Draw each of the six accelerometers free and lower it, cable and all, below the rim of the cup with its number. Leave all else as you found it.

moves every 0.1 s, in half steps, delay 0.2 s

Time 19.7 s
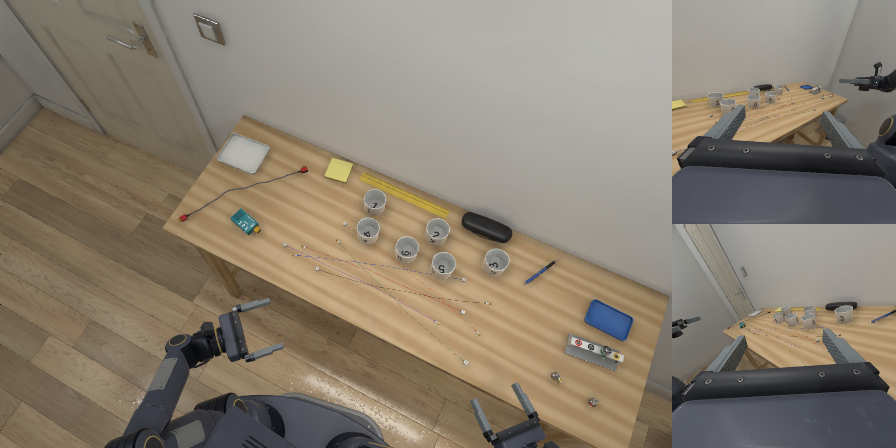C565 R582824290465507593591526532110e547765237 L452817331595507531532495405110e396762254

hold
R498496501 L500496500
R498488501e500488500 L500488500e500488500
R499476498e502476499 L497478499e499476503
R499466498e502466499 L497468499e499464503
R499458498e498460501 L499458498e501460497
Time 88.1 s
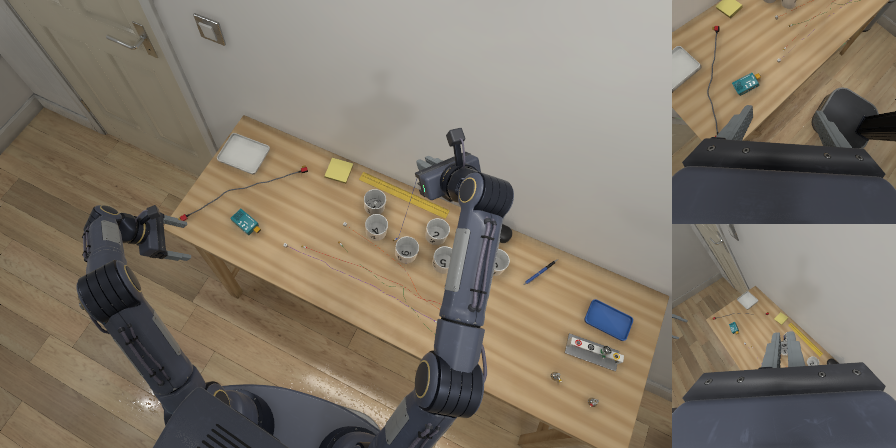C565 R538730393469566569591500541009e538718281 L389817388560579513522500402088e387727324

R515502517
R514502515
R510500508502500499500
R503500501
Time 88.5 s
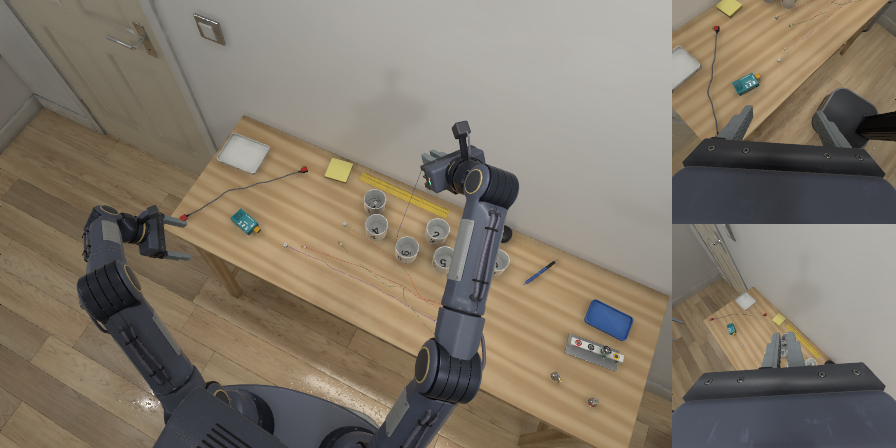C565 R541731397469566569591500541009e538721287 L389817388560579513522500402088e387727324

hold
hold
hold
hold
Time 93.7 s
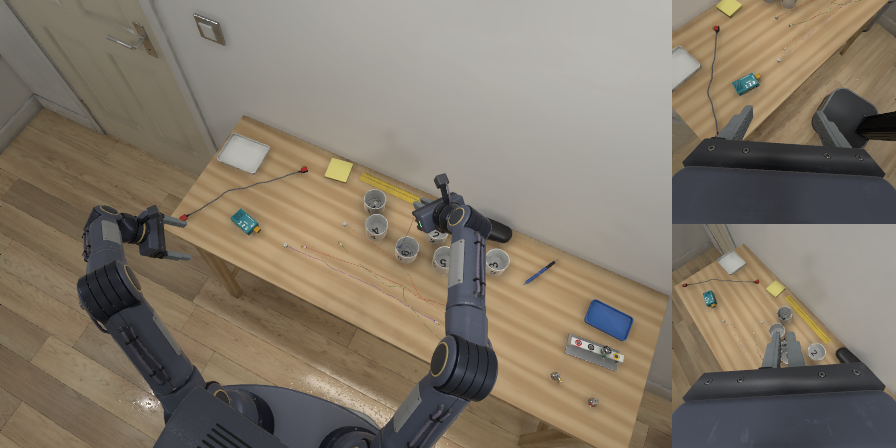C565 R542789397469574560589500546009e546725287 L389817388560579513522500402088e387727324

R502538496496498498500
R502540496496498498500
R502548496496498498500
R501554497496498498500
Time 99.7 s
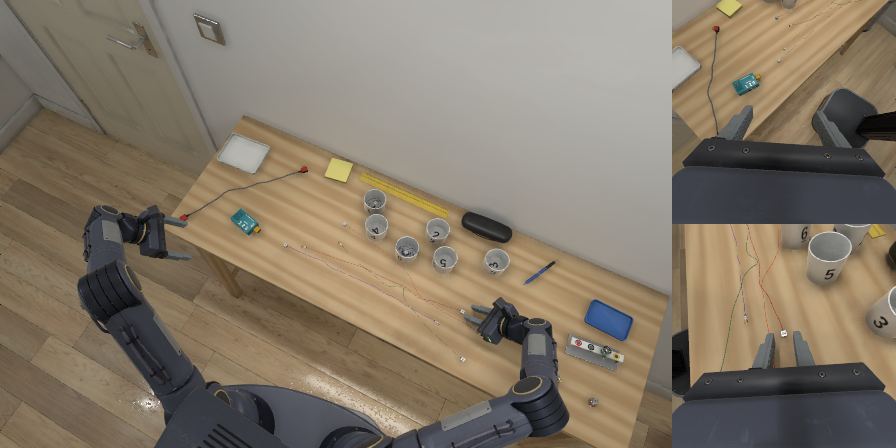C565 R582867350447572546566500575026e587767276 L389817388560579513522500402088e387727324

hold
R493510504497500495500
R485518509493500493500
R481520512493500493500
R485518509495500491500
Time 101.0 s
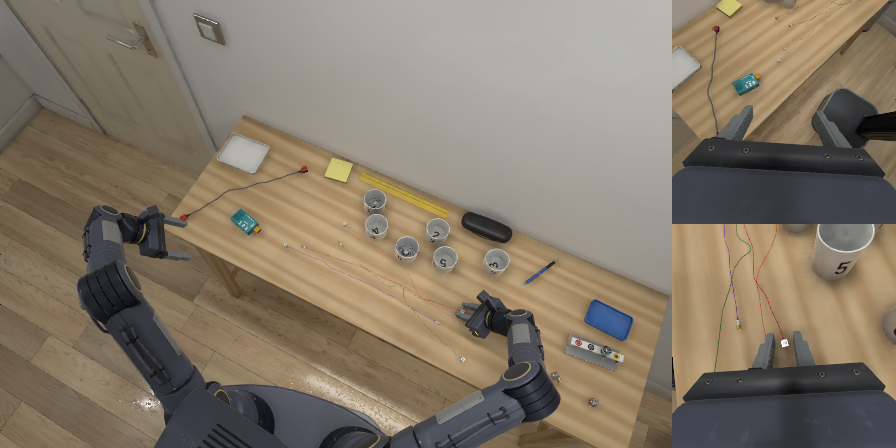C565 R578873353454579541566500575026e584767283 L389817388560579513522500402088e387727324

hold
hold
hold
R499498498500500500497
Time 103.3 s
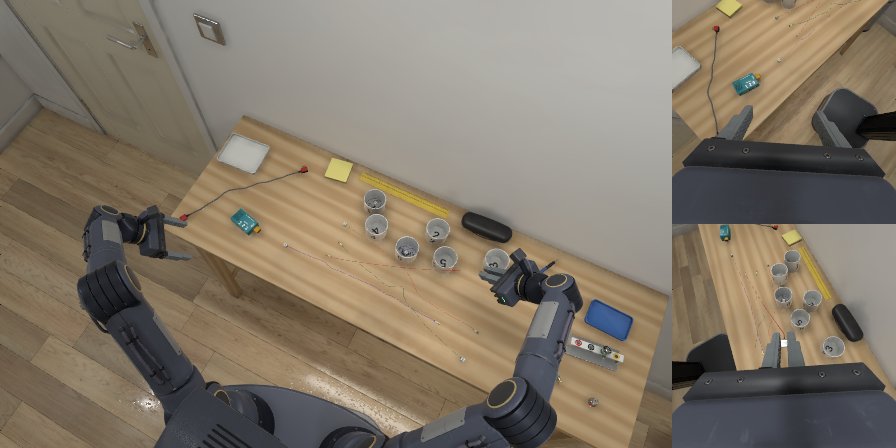C565 R581802359454574549573500569009e567730268 L389817388560579513522500402088e387727324

R503410498506506506500
R506410499508506505500
R505416497508506505500
R506422494506506506500
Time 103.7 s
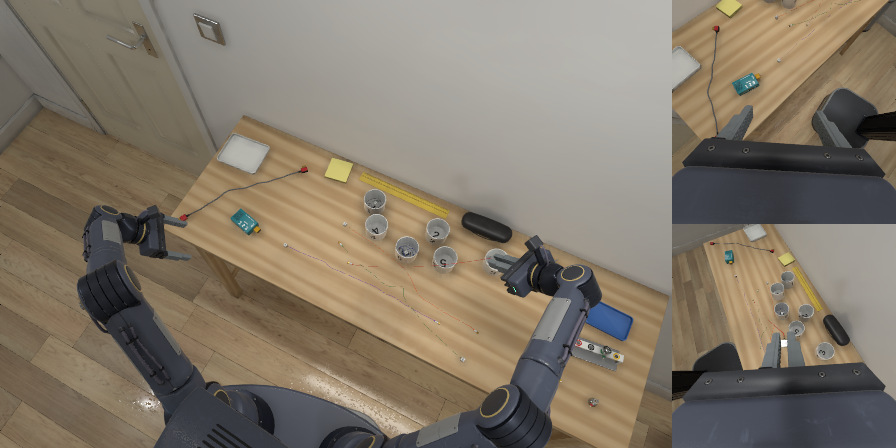C565 R582782359454570554576500565009e563726265 L389817388560579513522500402088e387727324

R506424494506506506500
R501434497506508506500
R488438503509508506500
R463446513509506506500
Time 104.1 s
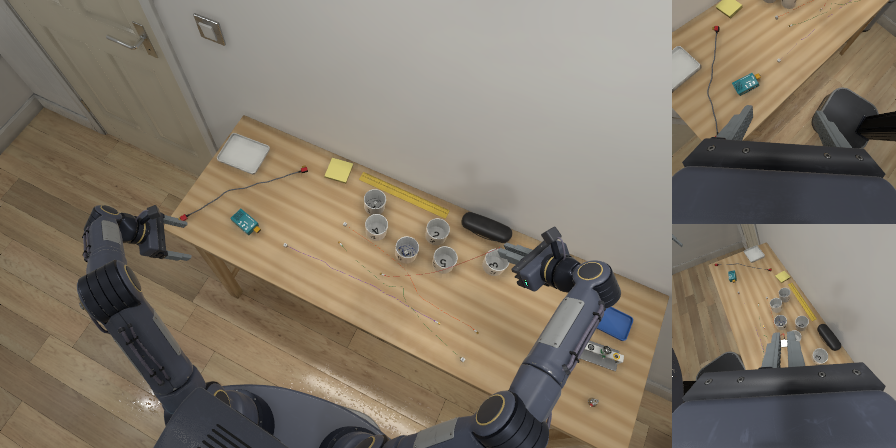C565 R583765358454566559579500562009e561724262 L389817388560579513522500402088e387727324

R439454523509506506500
R428470528509506506500
R425484530510506505500
R427492531511506507500
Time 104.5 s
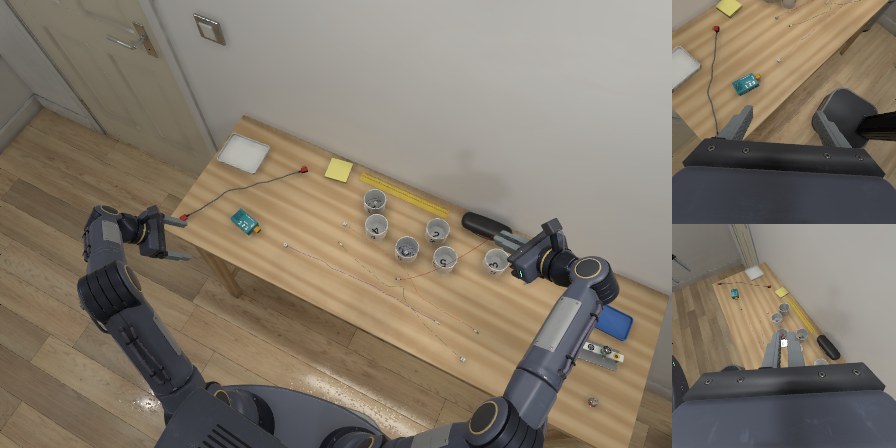C565 R576755362454561564581500558009e557721260 L389817388560579513522500402088e387727324

R429492530511506507500
R434492529511506507500
R435490531511506507500
R443492533511506507500
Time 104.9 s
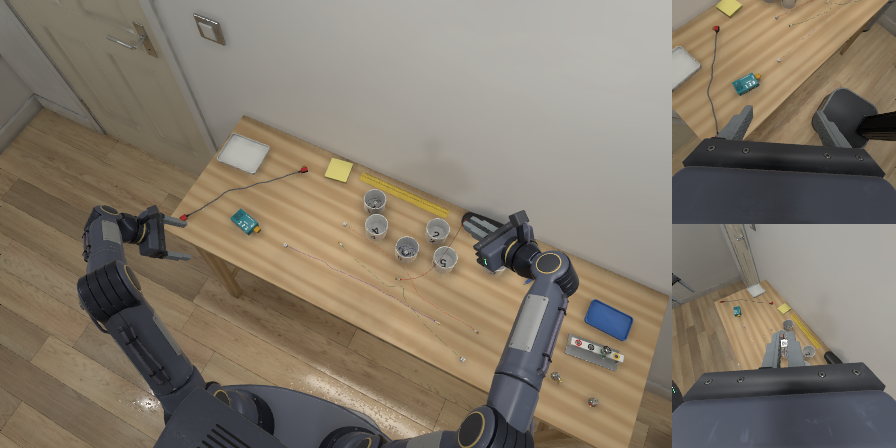C565 R561753369454554571584500554009e552718257 L389817388560579513522500402088e387727324

R452486532511506507500
R463456535511506507500
R475424536513504506500e505504516
R494414539514504508500
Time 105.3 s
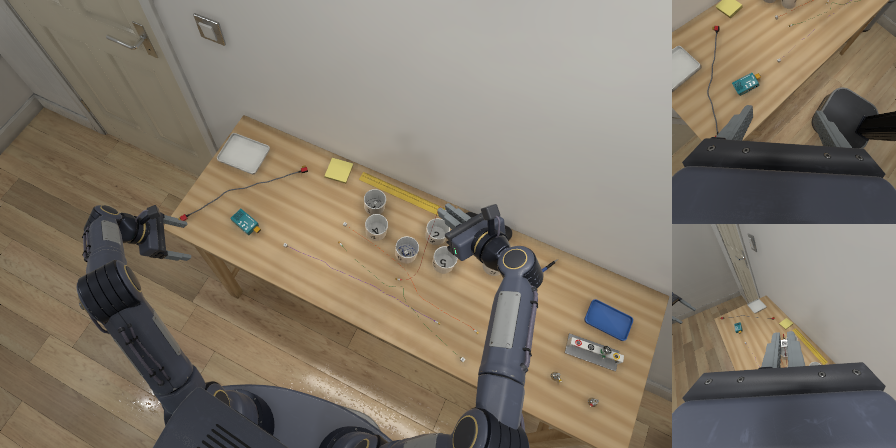C565 R547750377455544578587500550009e550717257 L389817388560579513522500402088e387727324

R509418541514504508500
R522438540514504508500
R531462539514504508500
R537484541515502509500
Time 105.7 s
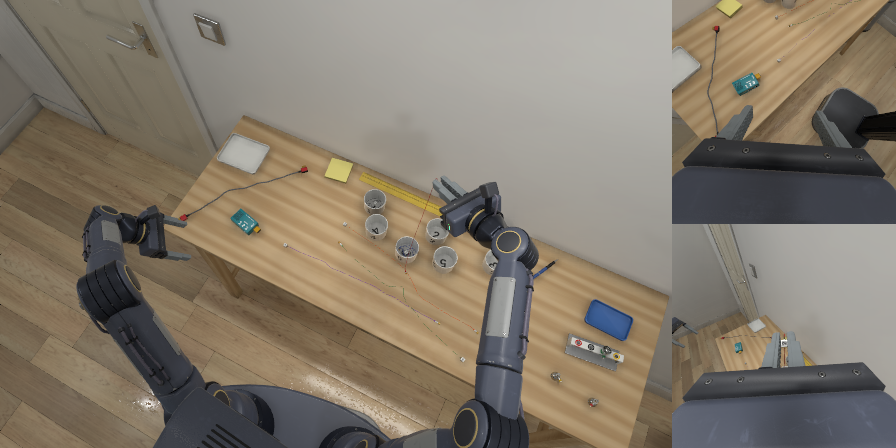C565 R546733387455534583588500548009e552719263 L389817388560579513522500402088e387727324

R537496541517502508500
R536502539517502508500
R532500537516502507500
R531502539510500505500
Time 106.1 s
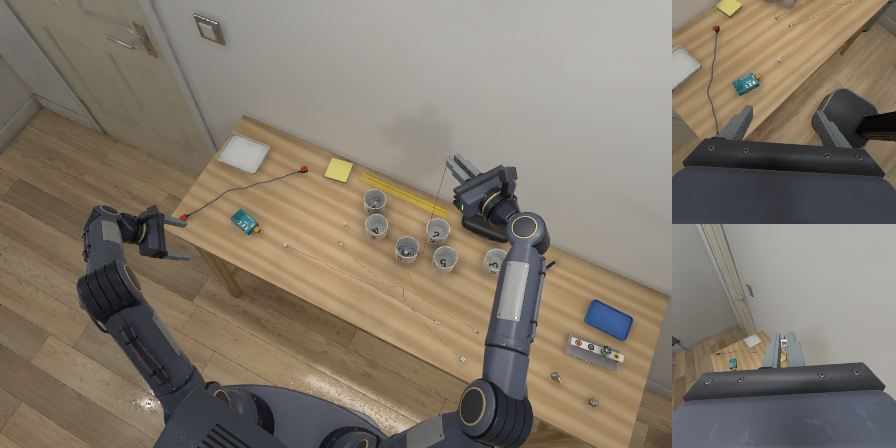C565 R553730395455524586589500546009e556723269 L389817388560579513522500402088e387727324

R529500539504500502500
R529502539
R526500538
R525502534
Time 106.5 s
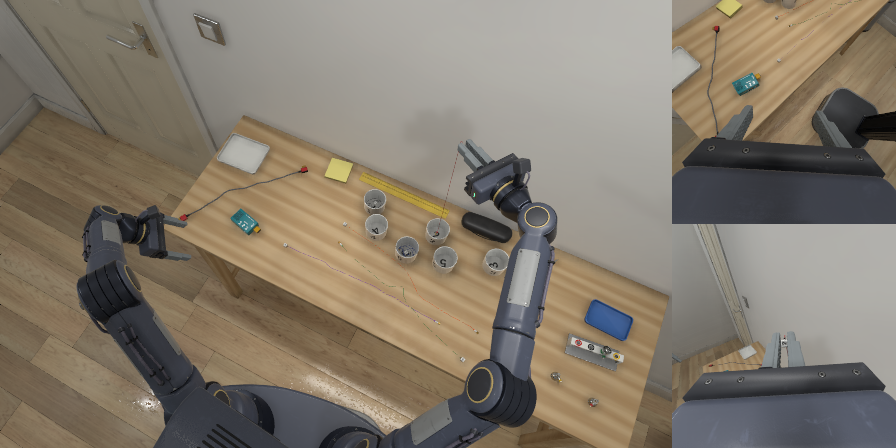C565 R560731404455516588589500546009e560730279 L389817388560579513522500402088e387727324

R521502527
R513500513
hold
hold
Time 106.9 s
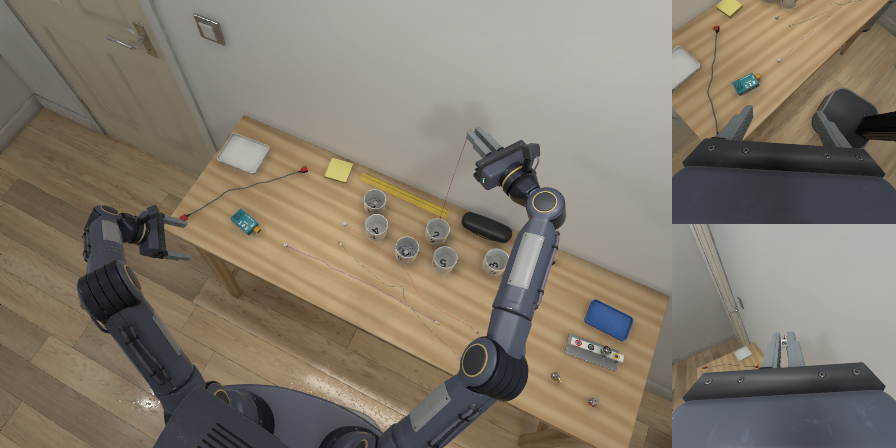C565 R565731412455516588589500546009e561737289 L389817388560579513522500402088e387727324

hold
R501498497
hold
hold
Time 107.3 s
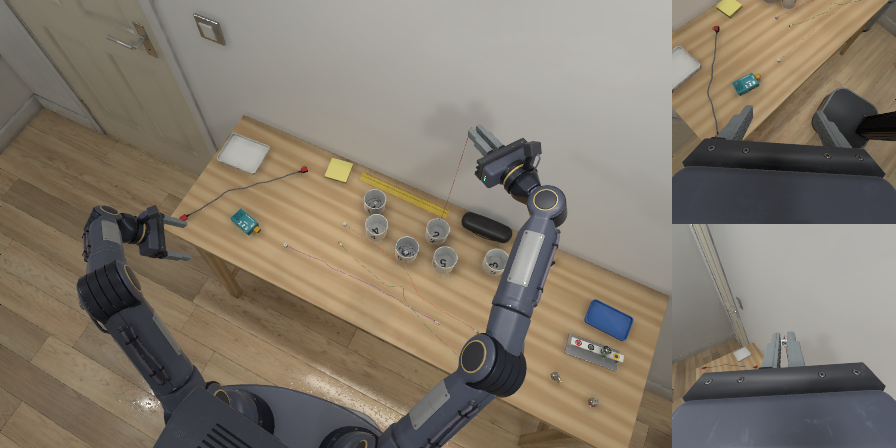C565 R566731412455516588589500546009e561737290 L389817388560579513522500402088e387727324

hold
hold
hold
hold
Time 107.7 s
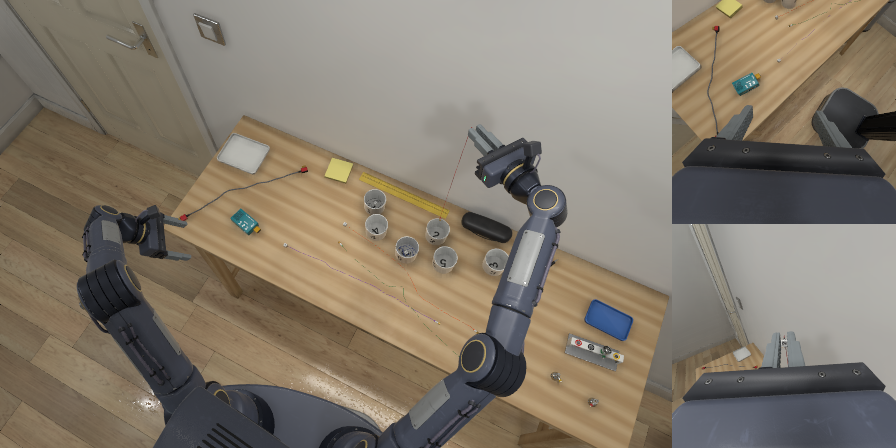C565 R566731412455516588589500546009e561737290 L389817388560579513522500402088e387727324

hold
hold
hold
hold
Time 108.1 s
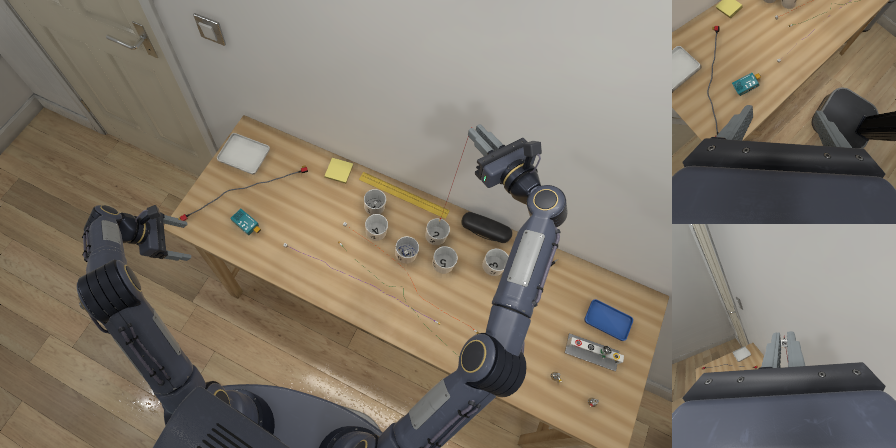C565 R566731412455516588589500546009e561737290 L389817388560579513522500402088e387727324

hold
hold
R504518518513500506500
R509536541523500511500
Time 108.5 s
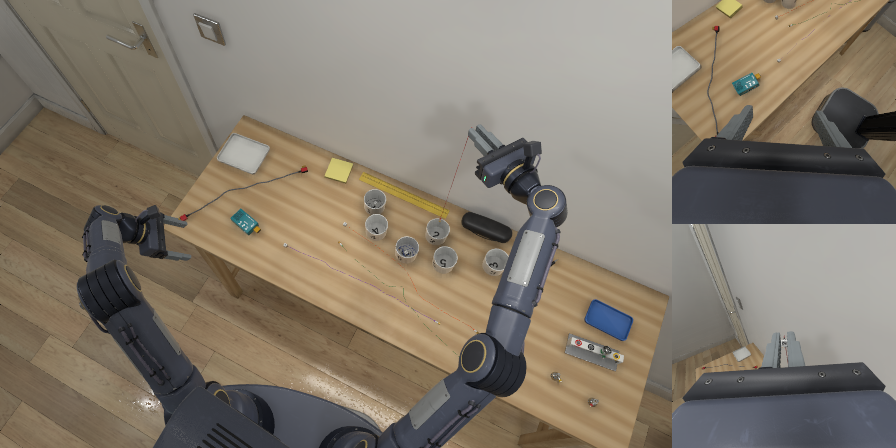C565 R566731412455516588589500546009e561737290 L389817388560579513522500402088e387727324

R514548553517500508500
R513544548
R506540532501500502500
R501540509
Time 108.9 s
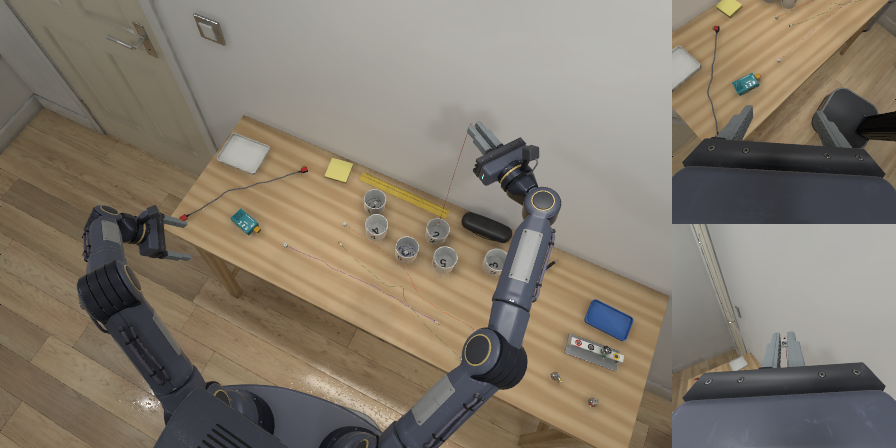C565 R568739421454504589589500546009e563749299 L389817388560579513522500402088e387727324

R494526468
R488516435
R484508421
R483510431
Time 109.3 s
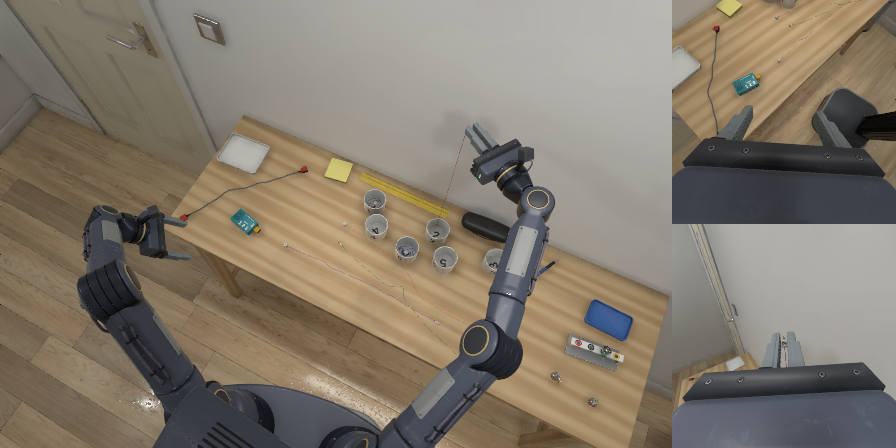C565 R568746420454503589589500546009e568746292 L389817388560579513522500402088e387727324

R490512457
R495514484
R500524504
R504536514
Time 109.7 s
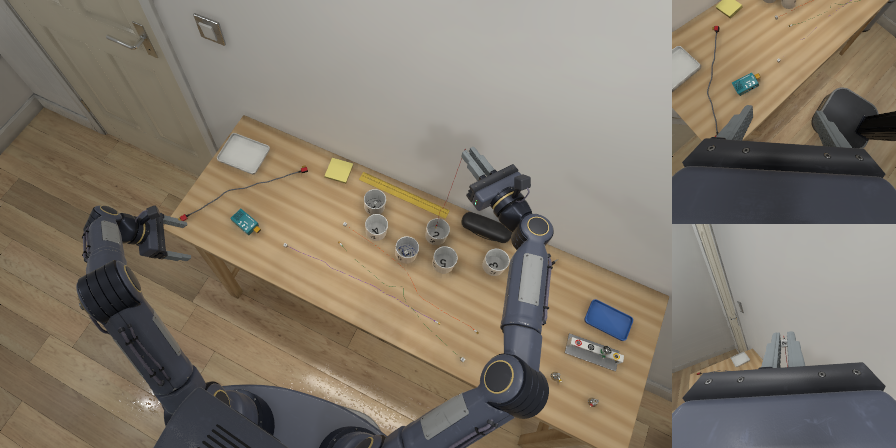C565 R565749409455503589589500545009e570741281 L389817388560579513522500402088e387727324

R503542512496502498500
R501542506490504495500
R499538503489504493500
R501534502490504495500
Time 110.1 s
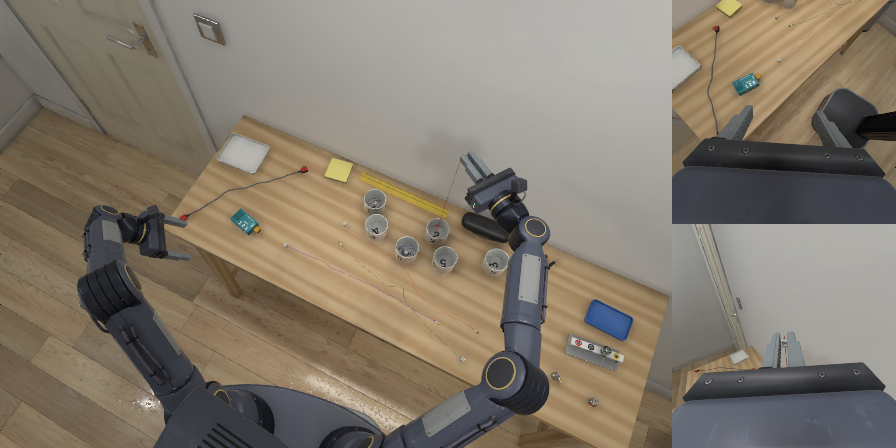C565 R566757412455506589589500545009e571743284 L389817388560579513522500402088e387727324

R501534502491506496500
R501532502491506496500
R500530500491504496500
R502532499490504495500
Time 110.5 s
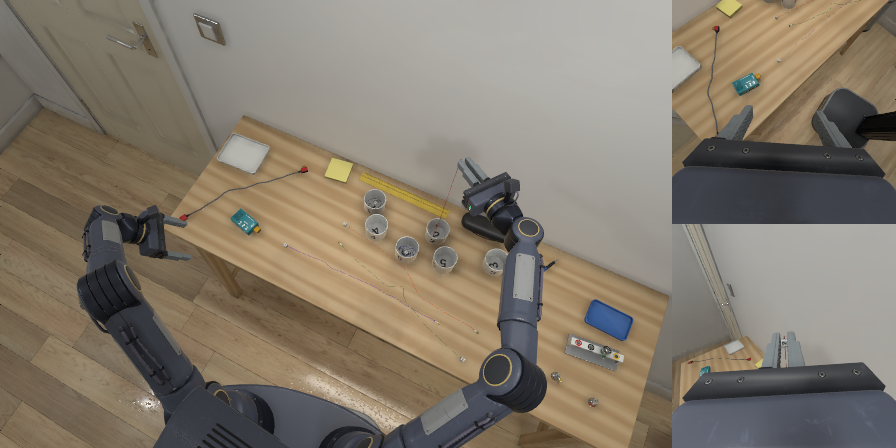C565 R566764412459514590591500542009e570743284 L389817388560579513522500402088e387727324

R499532498490504495500
R499530498491504496500
R501530497491504496500
R501532497491504496500
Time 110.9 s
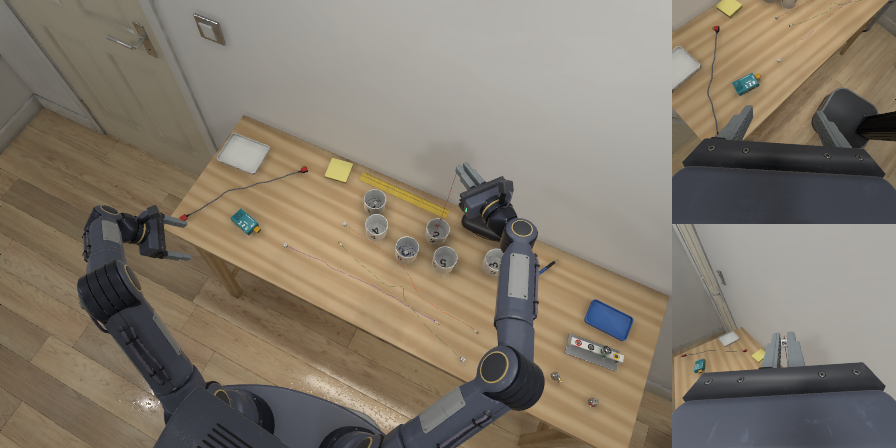C565 R566771413462521590592500539009e569742285 L389817388560579513522500402088e387727324

R499532498491504496500
R500532496491504496500
R499532494491504496500
R499530494491506496500
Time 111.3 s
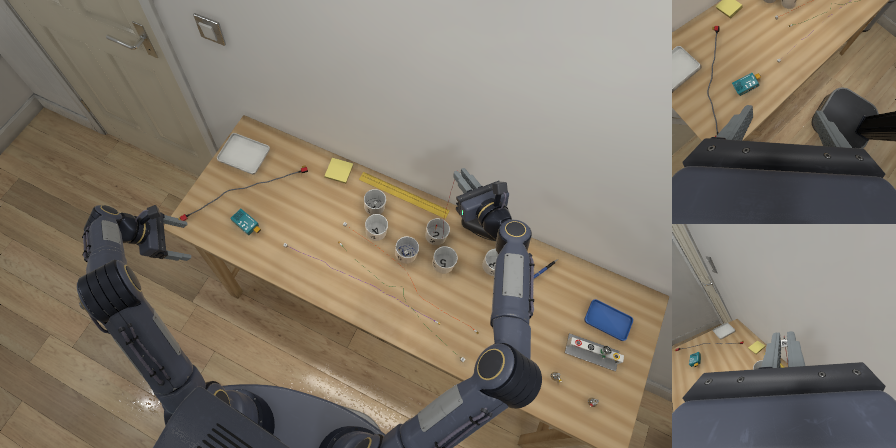C565 R566779413466529589593500536009e568742287 L389817388560579513522500402088e387727324

R500530493490506495500
R497532492491504496500
R499532491491504496500
R499532494491504496500
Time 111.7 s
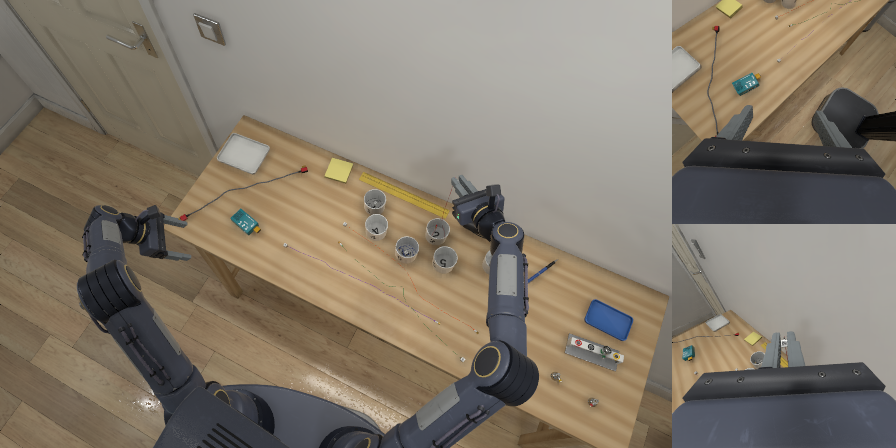C565 R566785412469536588594500533009e566741287 L389817388560579513522500402088e387727324

R499532494491504496500
R499536494488504496500
R500542496486506497500
R499546498486506497500
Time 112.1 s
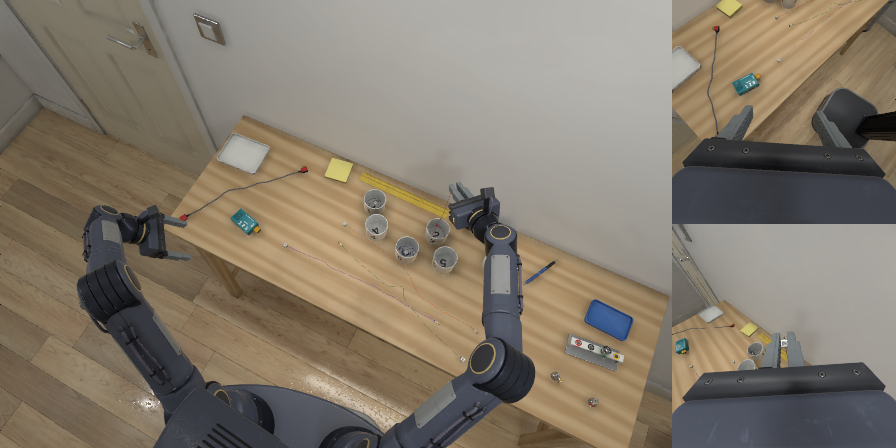C565 R565792411473543586595500530009e565740289 L389817388560579513522500402088e387727324

R501552497485508495500
R501558497482508494500
R498562497481508495500
R499566498478508495500
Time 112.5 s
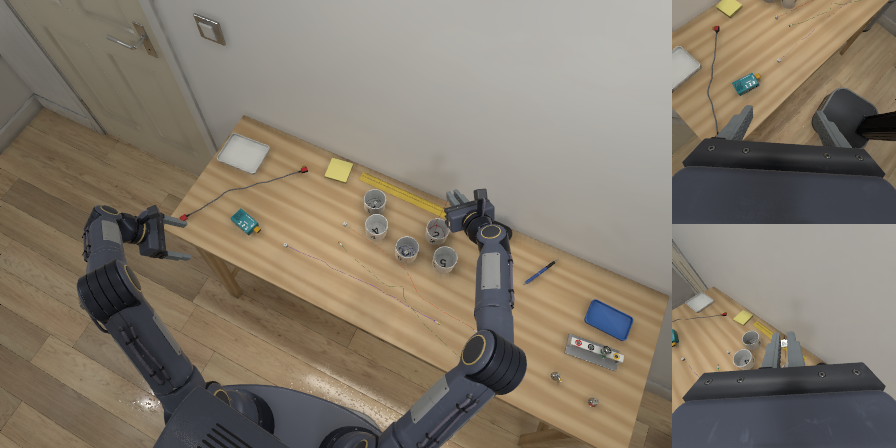C565 R565804411479554582597500525009e560740294 L389817388560579513522500402088e387727324

R499568498478510495500
R500566500478510495500
R501570497478510495500
R499570498479508497500
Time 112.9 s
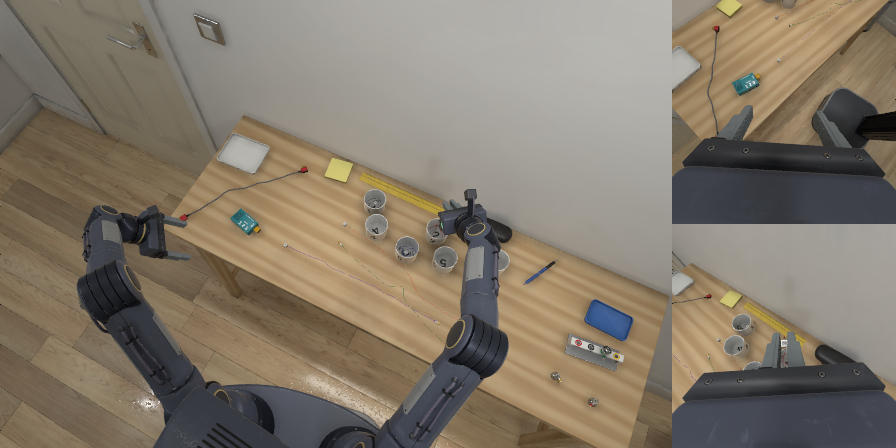C565 R565817411485565574598500520009e555742301 L389817388560579513522500402088e387727324

R501568497479508497500
R502566499479510497500
R499568498479510497500
R499570498479510497500
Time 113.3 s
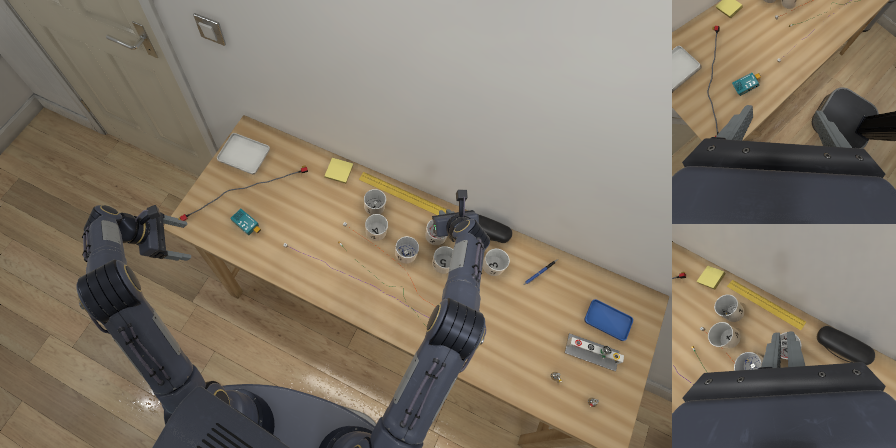C565 R565832411491577563599500513009e547747310 L389817388560579513522500402088e387727324

R499568503477508498500
R500566507478508499500
R501554506486506500500
R499532503493502500500
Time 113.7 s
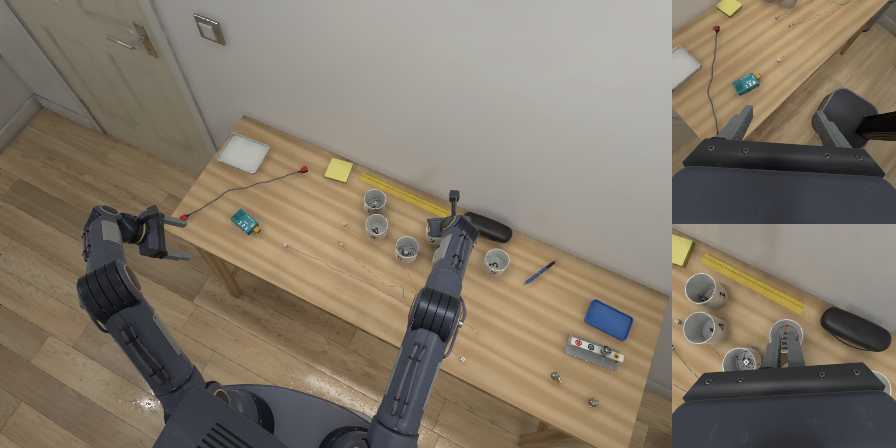C565 R565849412497587548600500506009e538762322 L389817388560579513522500402088e387727324

R502514499
hold
hold
hold
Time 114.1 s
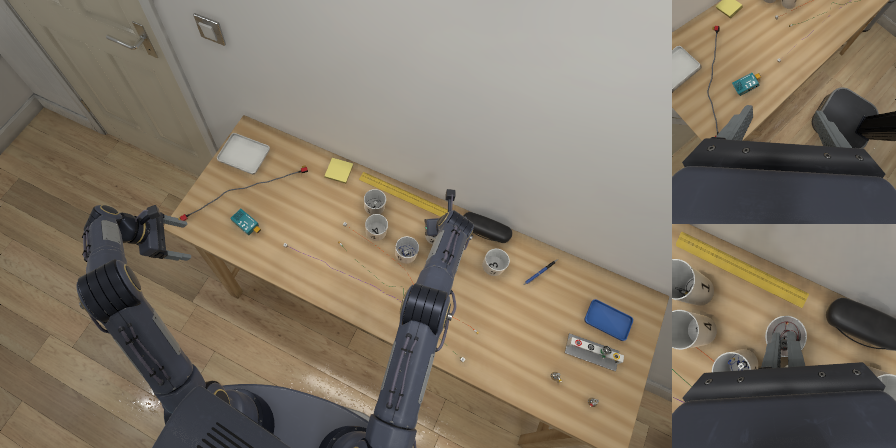C565 R565856413498590543600500504009e537767324 L389817388560579513522500402088e387727324

hold
hold
R501516509494500499500
R501536516488500500500
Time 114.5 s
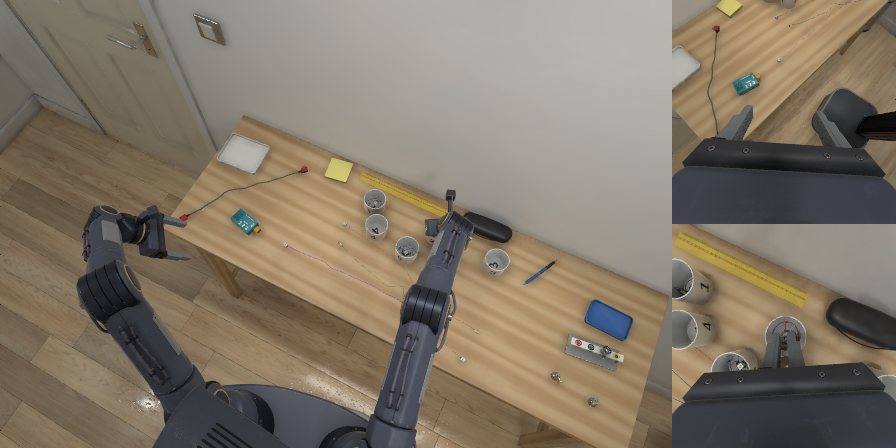C565 R565856413498590544600500504009e538767324 L389817388560579513522500402088e387727324

R499548510488500500500
R501546502492500498500
R501534497
R500524496
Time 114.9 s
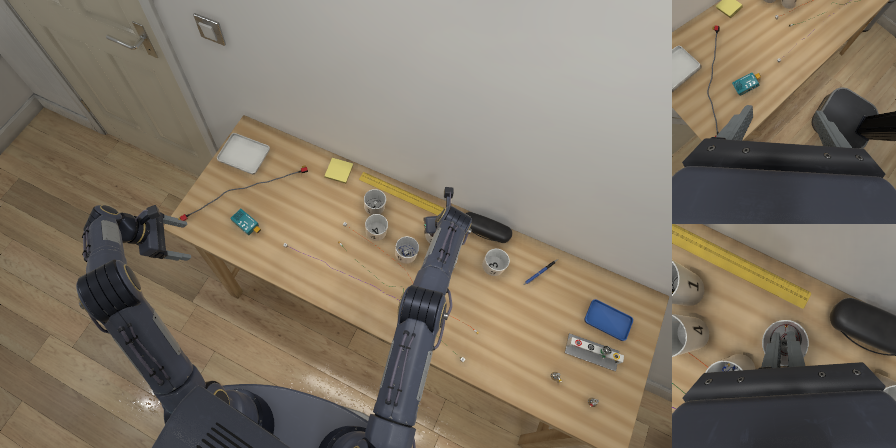C565 R565864416498593537600500504009e537781327 L389817388560579513522500402088e387727324

R501514497
R501506497500500500507
R501502497
hold
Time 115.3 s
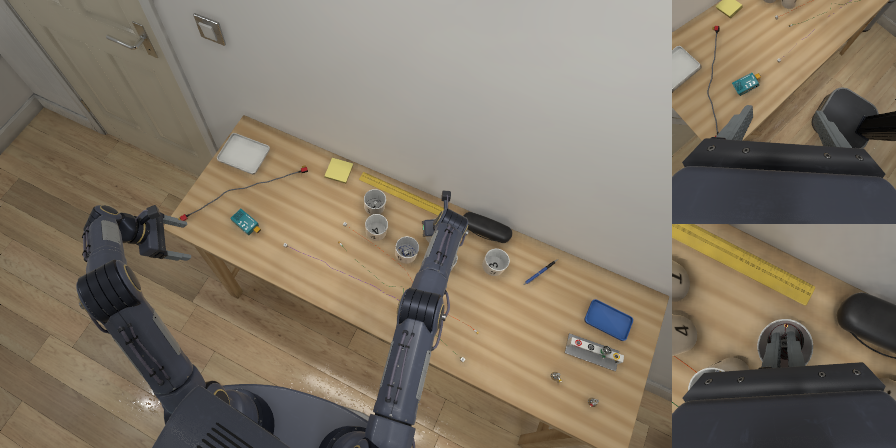C565 R565869416499593536600500504009e537784327 L389817388560579513522500402088e387727324

hold
hold
hold
hold
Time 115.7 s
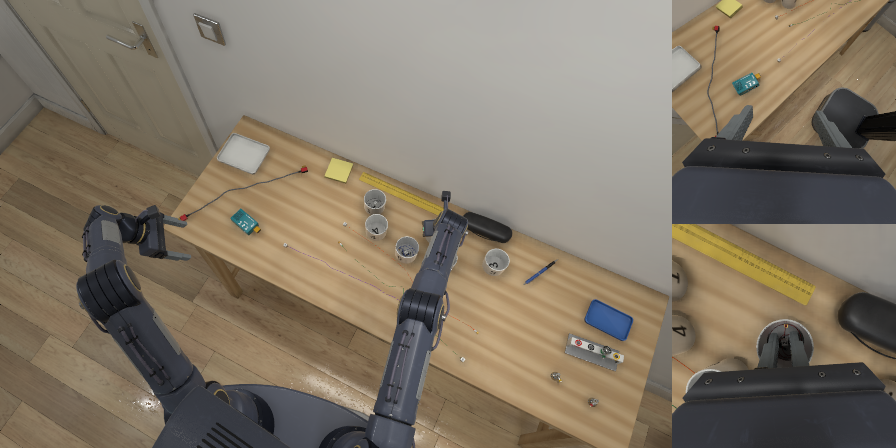C565 R565869416499593536600499504016e537785327 L389817388560579513522500402088e387727324

hold
hold
R500474493
R500448486
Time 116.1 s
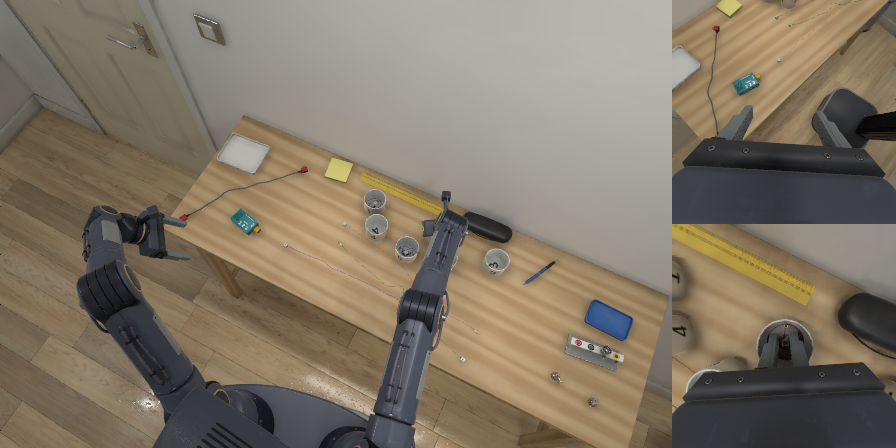C565 R565869416499593536600499504016e537785327 L389817388560579513522500402088e387727324

R501426478501500502500
R503424467501496502500
R510438447502490503500
R515458425505484504510
